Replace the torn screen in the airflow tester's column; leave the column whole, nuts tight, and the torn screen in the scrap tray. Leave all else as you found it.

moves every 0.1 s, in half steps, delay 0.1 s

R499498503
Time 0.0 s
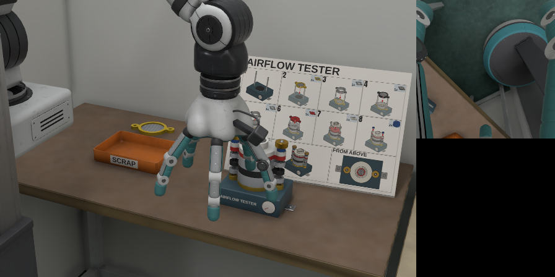C524 R503610457500600500407500537158t500410647i585472647m553573647r447573647l415472647e429491498

R504500511500496500500t500504500i496501500m498497500r502497500l504501500
R510500526500490500500t500507500i493502500m496494500r504494500l507502500
R520502548500482500500t500510500i491503500m494492500r506492500l509503500
R530504570500474500500t500510500i490503500m494492500r506492500l510503500
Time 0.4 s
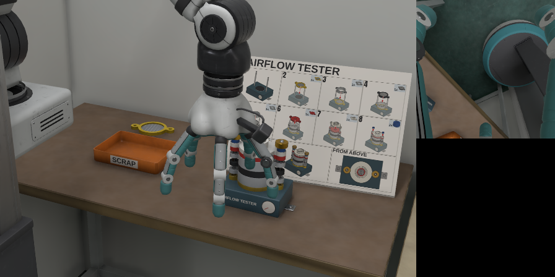C524 R505610461500600500405500532153t500416647i580474647m550568647r450568647l420474647e430491499

R539506588500466500500t500509500i490503500m494491500r506492500l510503500
R541506596500462500500t500506500i490504500m494491500r506491500l510504500
R542506597500462500500t500505500i490504500m494491500r506491500l510504500
R542508597502462499500t500505500i490504500m493491500r506491500l510504500
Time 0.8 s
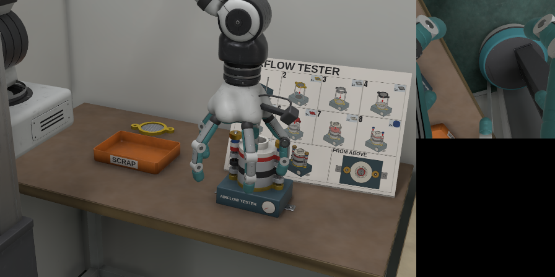C524 R513612479499600500400500507129t500426647i568478647m542558647r458558647l432478647e433491504

R543508599502462499500t500507500i490503500m493491500r507491500l510503500
R543506599502462499500t500507500i489503500m493491500r507491500l511503500
R542506597501462497500t500508500i489503500m493491500r507491500l511503500
R542506597501460497500t500508500i489503500m493491500r507491500l511503500
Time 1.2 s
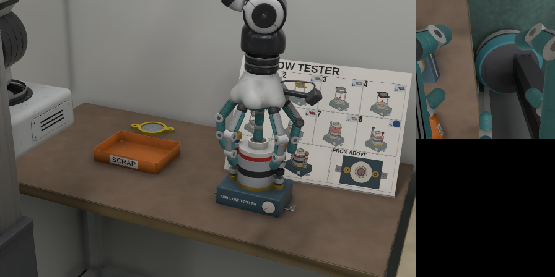C524 R523614500499600500402499479106t500434647i556482647m534547647r466547647l444482647e439494510

R542508597500460500500t500509500i489504500m493491500r507491500l511504500
R542506597500462500500t500509500i489504500m493490500r507491500l511504500
R541506596502462499500t500509500i489504500m493490500r507490500l511504500
R541506596502462499500t500510500i489504500m493490500r507490500l511504500
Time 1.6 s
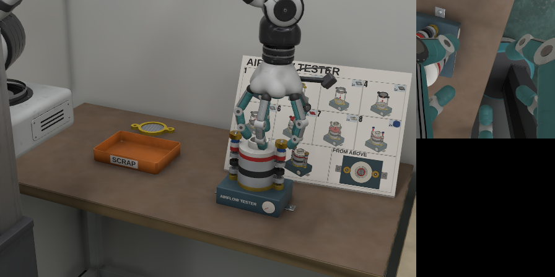C524 R532615521500600499412499452081t500445647i543486647m526536647r473537647l457486647e446497517

R541506594502464499500t500510500i488504500m493490500r507490500l512504500
R539506588502466499500t500511500i488504500m493490500r507490500l512504500
R530504570502472499500t500511499i494502499m496495499r504495499l506502499
R520502548501480497500t500511499i495502499m497496499r503495499l505502499
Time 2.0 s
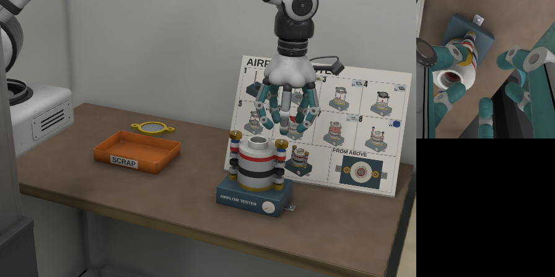C524 R541617540499600500428499430054t500458647i530490647m518525647r481526647l470490647e453504525

R509500524501488497500t500511500
R501498508t500501499m499498499
R497496499500500500500t500509496i484505493m490487493r510487493l516505493
Rt500502500i499500500m500499500r501500500l501500500
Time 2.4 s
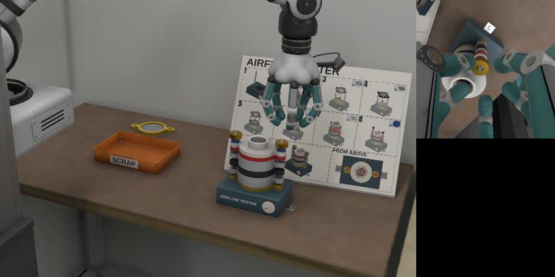C524 R543618545500600500434500425043t500467646i527492646m516522646r484522646l473492646e456506528

R497498499r499502501
Rt500500502
R496504501t500502499i497501499m498498499r501498499l503501499
R492514503t500513494i482506491m489485491r511485491l518506491
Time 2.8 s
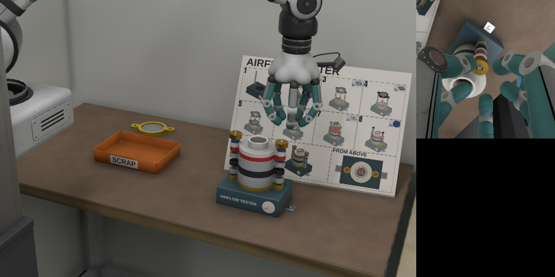C524 R544618545500600500434500425039t500470646i525492646m516521646r485521646l475492646e456506528

R487528505t500501501i502499501m501502501r499501501l498499501
R484540508t500501500i500500501m500500501r500500501l500499500
R488542507t500495503i511496505m507510505r493509505l489496505
R491538503
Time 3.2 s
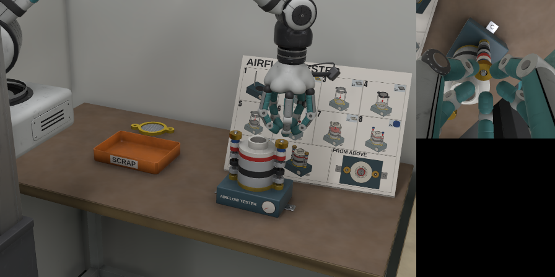C524 R541625547500600500433500425030t500475645i521494645m513517645r487518645l480493644e457507529

R494530500
R496524499t500499501i501500501m501501501r499501501l499500501
R498514501t500503500i496501500m498497500r502497500l503501500
R498506501t500504500m497496500r503496500l505502500
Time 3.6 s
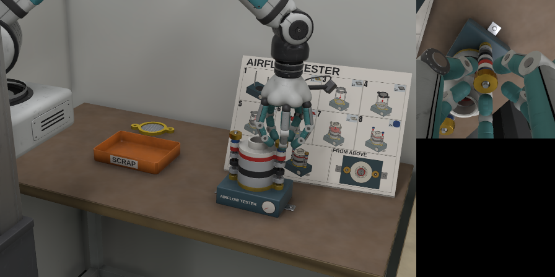C524 R541631547500600500433500425038t500473646i525492647m516522647r484522647l475492647e459510530

Rt500505500i495502500m497496500r503496500l505502500
Rt500504500i495502500m497496500r503496500l505502500
Rt500504500i495502500m497496500r503496500l505502500
Rt500504500i495502500m497496500r500500499l505502500
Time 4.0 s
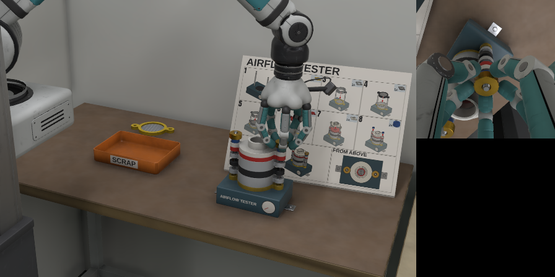C524 R541632547500600500433500425028t500478646i520494647m513518647r487518647l480494647e460510530

Rt500504500i499500499m500500499r500500499l501500499
Rt500504500i500500499m500500499l500500499
Rt500503499i493502497m495494497r504494498l507502497
Rt500508495i484505492m489485492r510487492l517505492
Rt500514491i476508486m485479486r515480486l524508486
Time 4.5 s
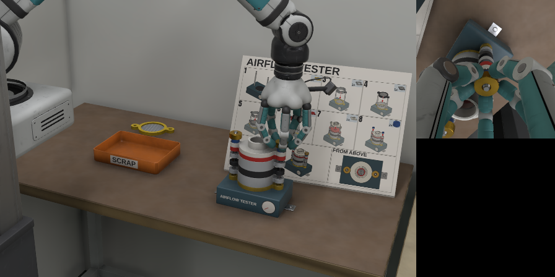C524 R541632547500600500433500425025t500482647i518494647m512517647r487518647l481494647e459510530

R497498499t500515490i476509484m484478484r515479485l525509484
Rt500515491
R495496498i477509485
hold
Ri477510485m485479484
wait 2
R497494499500478500500
R497494499500454500500
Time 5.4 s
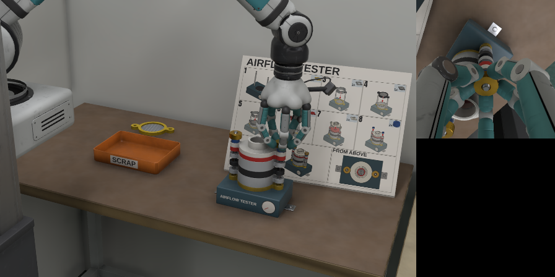C524 R541632547500600500434500425022t500483645i517494646m511516647r488516646l483494647e459510530

R496494499500440500500m486478484r514481486l523511484
R496494499500432500500i477507485m488477484r516482486l522514484
R495494498500416500500i477505486m491475485r518484486l522517484
R495494498500400500500i477501487m493473485r521485486l520520485
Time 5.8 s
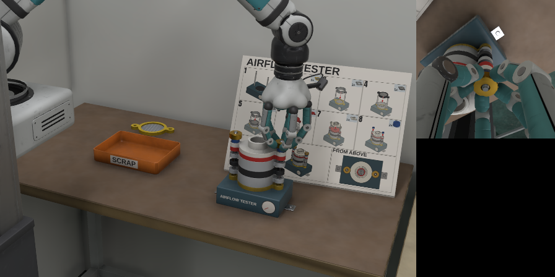C524 R541632547500600500468500405023t500483645i517499646m507519646r484513646l484490646e459510530

R497494497500392500500i475497486m494472484r522488486l517523485
R499494496500390500500i473492486m497471485r524492488l515524486
R499492496500390500500i473490485m498470484r525494487l515526485
R499494498500390500500
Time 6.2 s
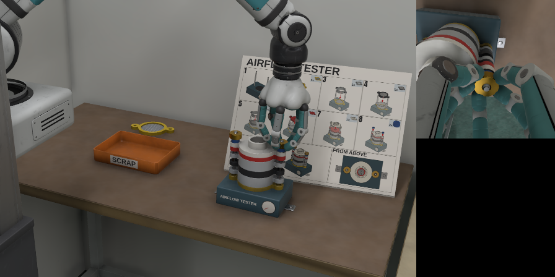C524 R540632547500600500541500409021t500483645i518502646m507519647r484510645l486490646e459510530

R502494499500390500500i471498483m490474483r520490487l519514485
R501494502500392500500i475509484m483481484r512483488l520497489
R500492500500392500500t500517490i484518488m478489487r504479489l517483495
R500490500502392499500t500516491i489522490m477492488r501478490l517478496
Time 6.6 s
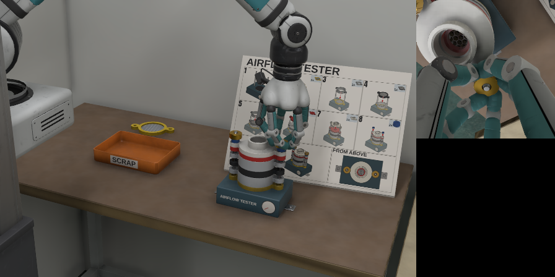C524 R540632547500600500594500466022t500482646i508483644m519505644r499520644l486513641e459510530

R500492500500392500500t500517490i489524489m476492488r502478489l519477494
R497492499500392500500i487525488r504478488l523477490
R497494499500392500500i486525487l527479487
R499494496502392499500r510481487l530483485
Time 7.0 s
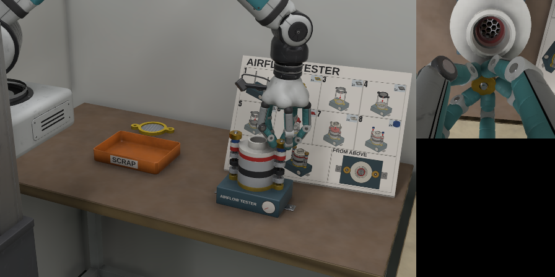C524 R540632548500600500590501543021t500481646i512488646m512511646r490516646l480503646e459510530

R499494496502392499500m485484486r514483487l531490483
R501494497502394499500t500518489i479510486m490479486r520488488l526505484
R502494499499394498500i478500488m495475486r523491488l514522488
R503494501499392498500i479497488m496474486r525492488
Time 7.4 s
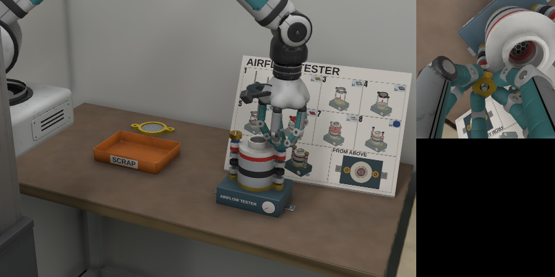C524 R540632547499600500533500594022t500483645i516505645m503519646r481509645l492482643e459510530

R503494501501392497500i478496488m496474485r526492487
R501494502502392499500
R499494503500392500500i475497486r524491487l515518488
R496494501500392500500
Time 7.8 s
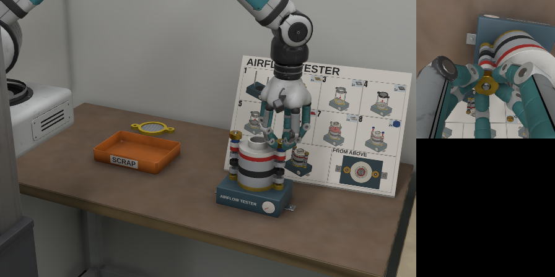C524 R541632547500600500456500590022t500483645i519500647m509518647r486513646l491485644e459510529

R496494501499392498500
R496496499499392498500i473500485l517515487
R496496499500396500500
R496496499502428499500m486476483r520489487l518513486
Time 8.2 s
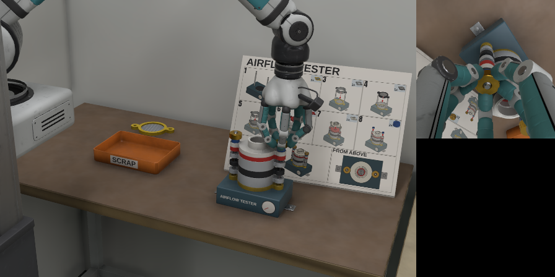C524 R541631547500600500405500532022t500483645i519497647m512516647r489515646l490487644e459510530

R495496498502470499500
Ri473501484m485477483l519511485
Rm484478483r518488488l520510485
Rt500514492i478504487m486481487r514489490l518508488
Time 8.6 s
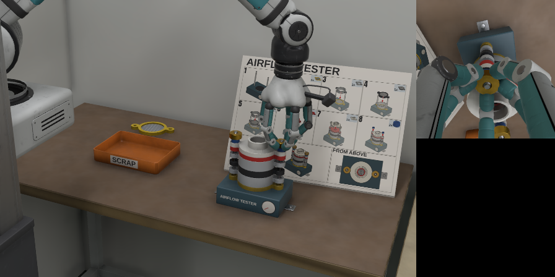C524 R541631547500600500400500500022t500482645i519496647m514516647r490516646l489487645e459510530

R495494498t500506497i490501496m494492496r507495497l508504496
Rt500499500i500501500m500500501r500499500l500501500
Ri501500500m501500500r500501500l500501500
Rm501500499l500501499
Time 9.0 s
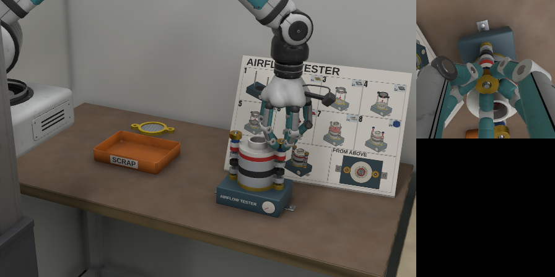C524 R541631547500600500400500500024t500481646i519495648m514516648r489517647l488486646e459510530

R497496499t500500499i500500499m501500499r500501499l500501499
Rt500499499i502499499m501502499r499502499l499500499
Rt500496499i504498499m502504499r498504499l497500499
Rt500497500m502503500l497500499
R497498499500502500500t500499500i502499500r499501500
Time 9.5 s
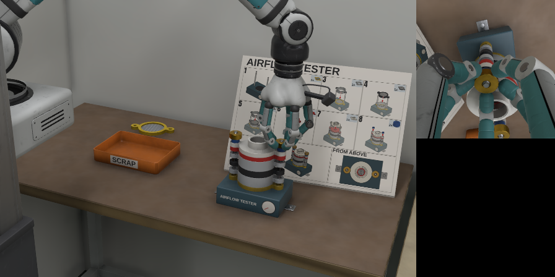C524 R541631547500600500400500500029t500478645i522495647m515518647r488519646l485485645e459509530

R497498499500536500500t500500501i502499500m500501500l495502501
R497498499500578500500t500499501i500499500r499499501l494504502
R497498499500602500500m499500500l494505502
R497496499500606500500l496504501
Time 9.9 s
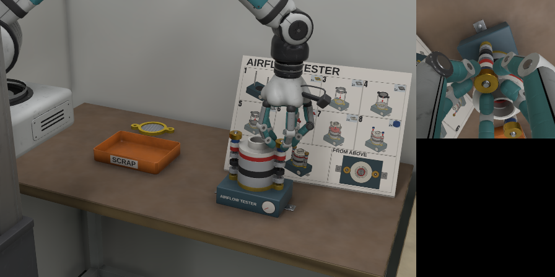C524 R541631547500600500404500527033t500477646i525493647m516520647r487520646l481488645e459510529

R497496499500608500500t500499500m499500500
R497496499500608500500
R497498499500608500500l499501500
R498498501498608501500
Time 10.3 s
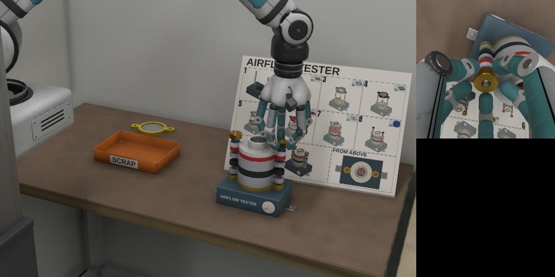C524 R541631547500600500452500588034t500475646i524493647m515520647r486520647l477491646e459509529

R498498501498608501500
R497498499500608500500
R497498499500608500500
R497496499500608500500
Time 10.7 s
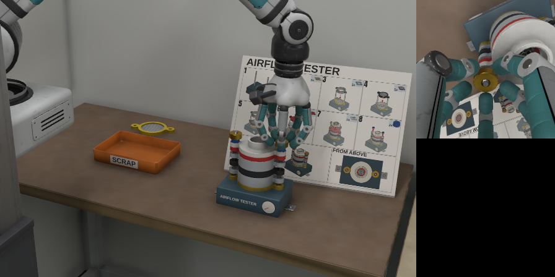C524 R541631547500600500529500596034t500475646i524493647m515520647r486520647l476492646e459510530

R497496499499608498500
R497498499499608498500
R496498499500608500500
R497498499500608500500
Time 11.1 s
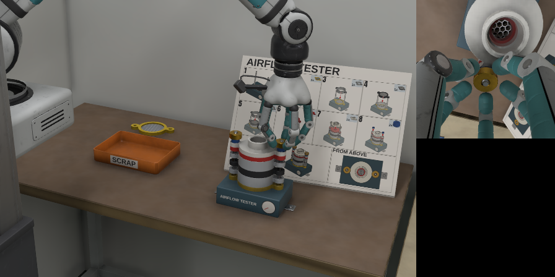C524 R541631547500600500589500546034t500475646i524493647m515520647r486520647l476492646e459509530

R497498499500608500500
R498498501500608500500
R498498501500610500500
R497496499500608500500
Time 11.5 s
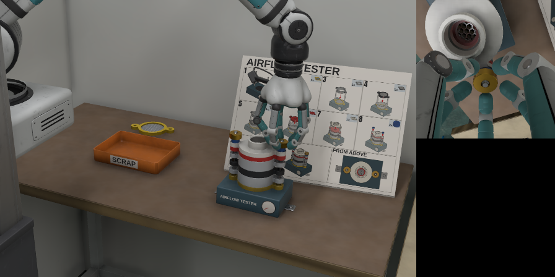C524 R541631547500600500595500469034t500475646i524493647m515520647r486520647l476492646e459510530

R497496499499608498500
R497498499499608498500
R497498499500608500500
R497498499502608499500
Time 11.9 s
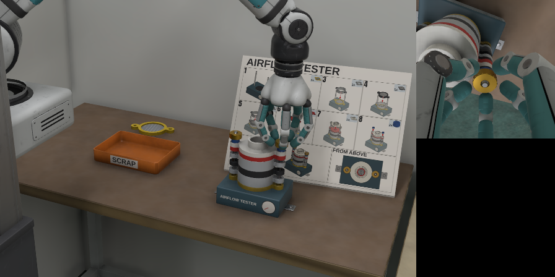C524 R541631547500600500544500410034t500475646i524493647m515520647r486520647l476492646e459509530

R497498499500608500500
R497498499500608500500
R497498499499608498500
R497500499499608498500t500503500i496501500m497497500r502497500l503501500
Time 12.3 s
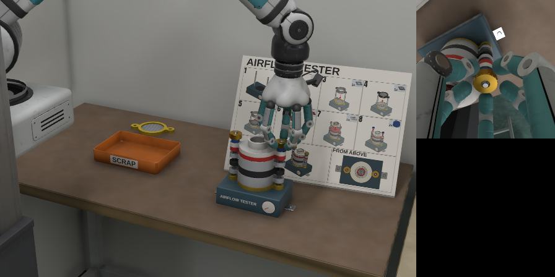C524 R541631547499600500466500406034t500475646i524493647m515520647r486520647l476492646e459510530

R497500499500608500500t500505500i495501500m496495500r503496500l504501500
R497500499500568500500i494501500r503495500
R497498499500486500500t500505500i494502499m496495499r503495499l504502500
R498498501500420500500t500505500i494502499m499499499r500499499l504502500
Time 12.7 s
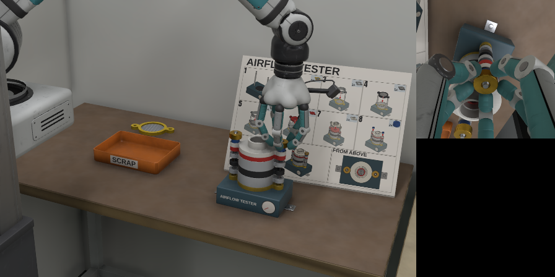C524 R541631547500600500414500449026t500479647i520493647m513517647r488517647l479493646e459510530

R498498501500394500500t500500499i499500499r500500499l505502500
R496498501500390500500t500505497i493502496m495492495r506493495l506502496
R496498499500392500500t500510494i485504492m490485491r512485491l514504492
R497498499502392499500t500515492i478506487m486479486r515480487l520506487
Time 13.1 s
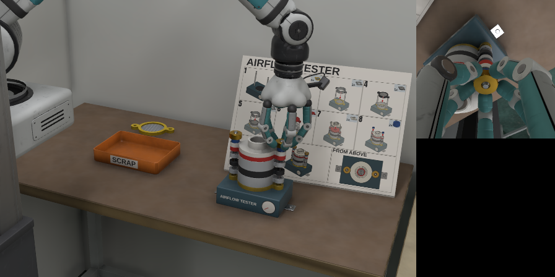C524 R541631547500600500465500406025t500480646i519495647m512517647r487517647l481494647e459510530

R497496499502392499500m486481487r514482488l519507488
R497496499500392500500
R498496501500392500500t500515492r515484488
R498496501500390500500i479505488
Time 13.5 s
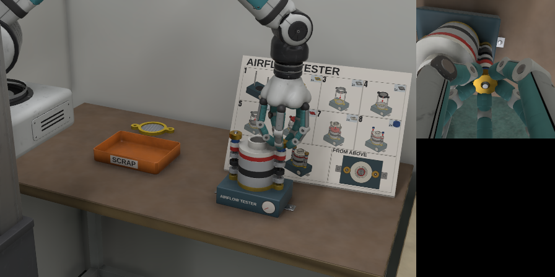C524 R540631547500600500542500409022t500481646i518495646m511515646r488514646l482493646e459510530

R497496499500390500500
R497496499500392500500
R497496499502392499500
R497496499502392499500
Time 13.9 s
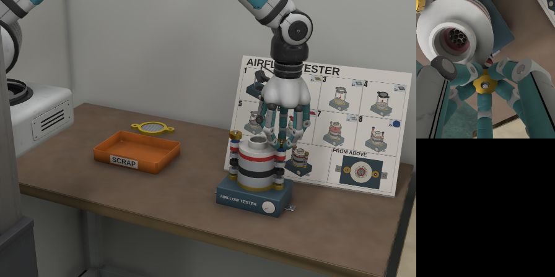C524 R540631547500600500595500467022t500481646i517495646m511515646r488515646l482494646e459510530

R497496499500392500500
R497496499500392500500
R500496500500392500500
R500496500500392500500
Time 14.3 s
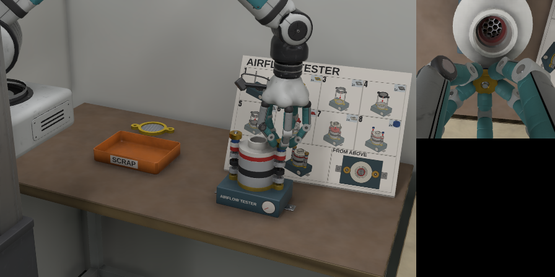C524 R540631547500600500589500545022t500481646i517495646m511515646r488515646l482494646e459509530

R498496501500392500500i479505487m487483488r516485488
R497496499500392500500
R500496500500390500500
R498496501502390499500
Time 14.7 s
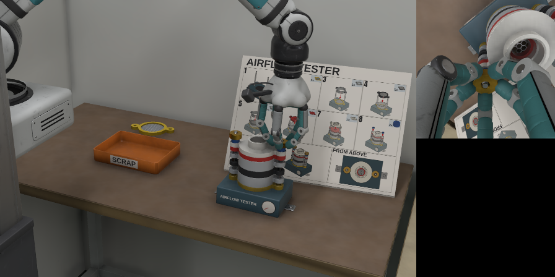C524 R540631547499600500531500595022t500481646i517494646m512515647r489515646l482494646e459510530

R498496501502392499500
R498496501499392498500
R498496501499392498500
R498496501500392500500i479507487m484484488r513483488l519505489
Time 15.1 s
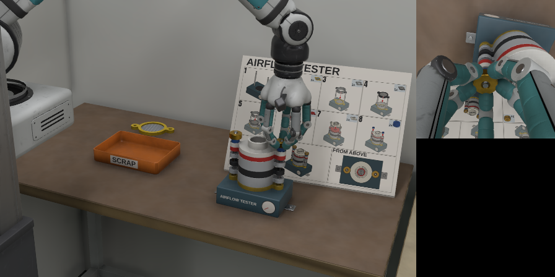C524 R540631547500600500453500588022t500481646i517493647m512514647r490516646l482495646e459510530

R498496501500392500500t500511494i485505491m489489492r510488492l514504492
R498496501502392499500t500503499i495502498m497496498r503496498l504501498
R498496501502398499500t500499500i500499500m501500500r501500500l499500500
R497498499500436500500i500499500r500501500
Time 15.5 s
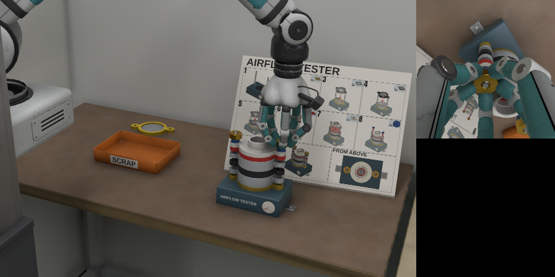C524 R540631547500600500404500528023t500481646i518494647m512515647r489516647l482494646e459510530

R497498499500476500500t500499499i500499499m500500499
Ri500499499m500500499r500501499l499500499
Rt500497499i502498499m502502499r499503499l497499499
Rt500496500i503498499m502502499r498503499l496499500
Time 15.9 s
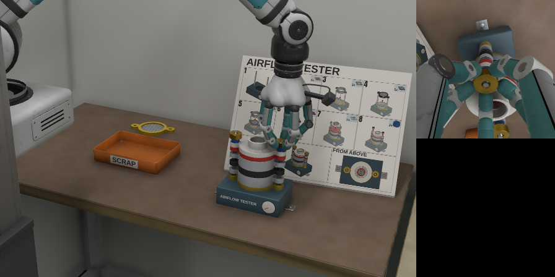C524 R540631547500600500400500500026t500479646i520493647m514516647r488517647l480494646e459510530

R497498499499508498500t500497501l497500501
R497498499499544498500m501502500
R498496501500584500500i501500501l500500501
R497496499500604500500i501501501m499502501r499500501l500499500
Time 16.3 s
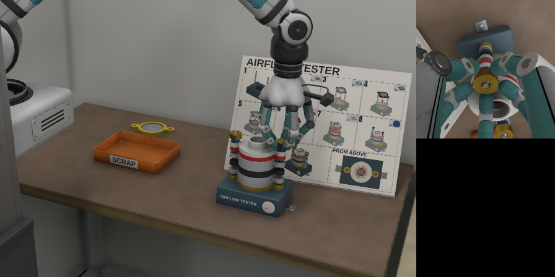C524 R541631547500600500401500513033t500475647i523491646m515518646r486520646l477493646e459509530

R497496499500608500500
R497498499500608500500m499501500
R497498499500608500500
R497498499500608500500
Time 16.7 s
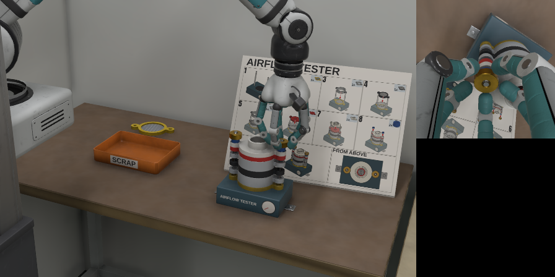C524 R541630547500600500439500579034t500475647i524492647m515520647r485520647l477493646e459509530

R497496499500608500500
R497498499500608500500
R498498501500608500500
R498498501500608500500
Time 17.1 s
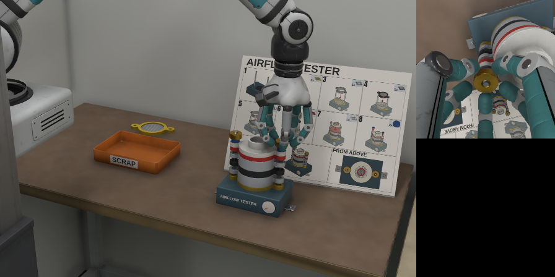C524 R541630547500600500514500599034t500475647i524492647m514520646r485520647l477492646e459509529

R497498499500608500500
R497498499500608500500
R497498499500608500500
R497496499500608500500
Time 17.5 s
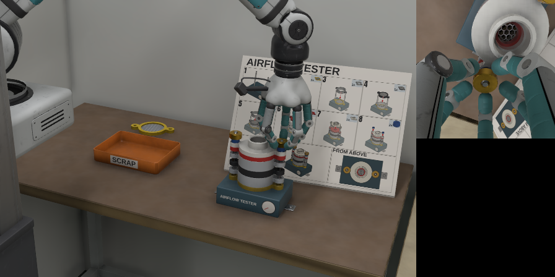C524 R541631547500600500580500560034t500475647i524492647m514520646r485520647l477492646e459509530

R497498499500608500500
R497498499500608500500
R497498499500608500500
R497496499500608500500
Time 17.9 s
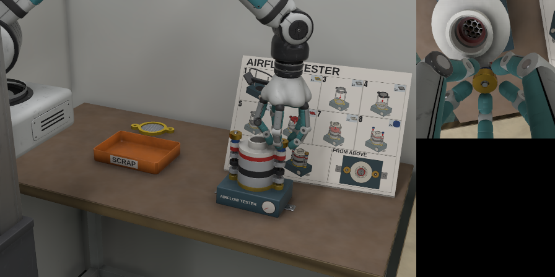C524 R541631547500600500599500484034t500475647i524492647m514520646r485520647l477492646e459510530

R497496499500608500500
R497498499499608498500
R497498499499608498500
R496498499500608500500
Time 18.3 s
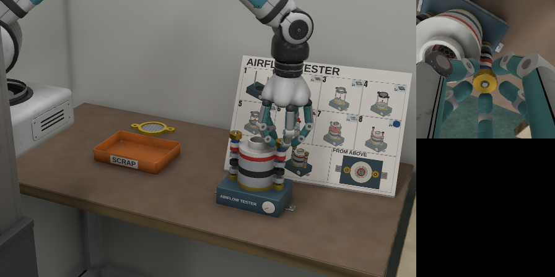C524 R541631547500600500558500418034t500475647i524492647m514520646r485520647l477492646e459509529

R497498499500608500500
R497498499500608500500
R498498501500608500500
R498498501500608500500t500501500i499500500r501499500
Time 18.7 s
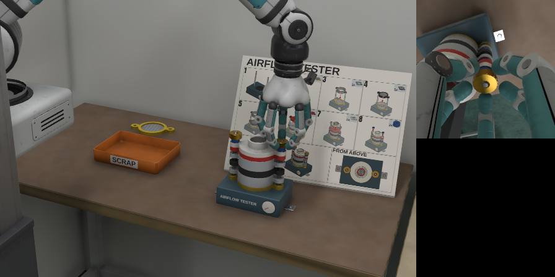C524 R541631547500600500482500402034t500475647i524492647m514520646r485520647l477492646e459509530

R497498499500608500500t500505500i495502500m498497500r503496500l503501500
R497498499500608500500t500506500m497496500r504495500l504501500
R497498499500554500500t500506500i494502500
R497498499499468498500t500506499i494502499m497496500r501499499l504502500
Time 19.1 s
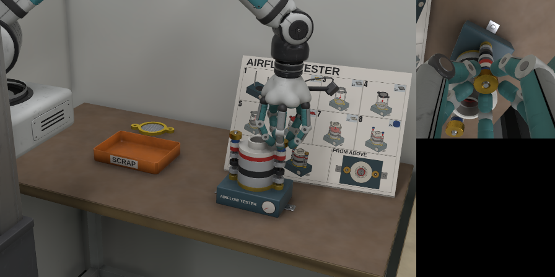C524 R541631547500600500417500444028t500479647i521493647m513518647r487518647l479493646e459510529

R497498499499410498500t500500499i499500499m500499500l504502500
R497498499500392500500t500502499i497500499m499498499r503497498l501500500
R497500499500392500500t500508496i489503495m495492495r508490495l508503495
R497498499500392500500t500514493i482505490m490485490r512484490l515505490
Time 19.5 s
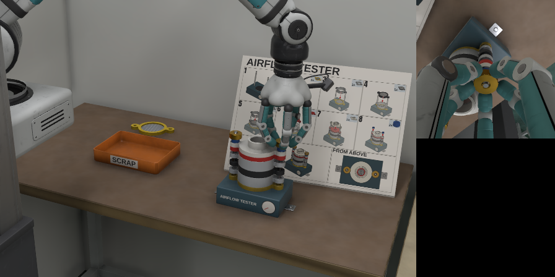C524 R541631547500600500451500413026t500480647i519494647m512517647r487517647l481494647e459509530

R497498499500392500500t500517491i477507486m488482487r515481486l520507487
R497498499500392500500i478506486r515482487l519507488
R497496499500392500500m488483488l518507489
R499496498500392500500i478505487r516483487
